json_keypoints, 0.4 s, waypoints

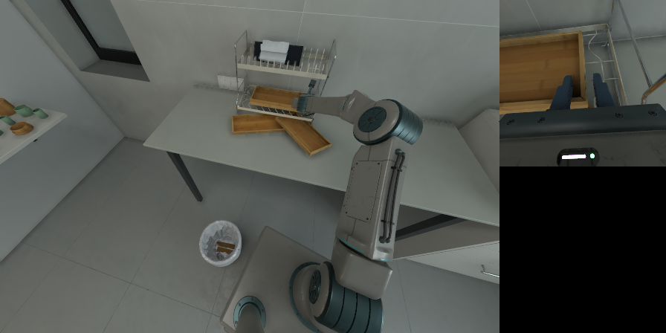R 799 315 886, 81 20 -55, 23 -97 -2, 30. Base. Head 29 55. Camera -13 185 1413, 50 28 -82, 48 -88 0
{"arm": {"points": [701.4, 291.0, 951.7, 793.1, 339.7, 886.4, 804.6, 290.9, 885.4]}, "base": [0.0, 0.0, 0.000], "head": [0.504, 0.956]}

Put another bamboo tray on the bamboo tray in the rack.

{"arm": {"points": [690.8, 287.8, 963.9, 782.4, 336.5, 898.7, 793.9, 287.7, 897.6]}, "head": [0.502, 0.956]}
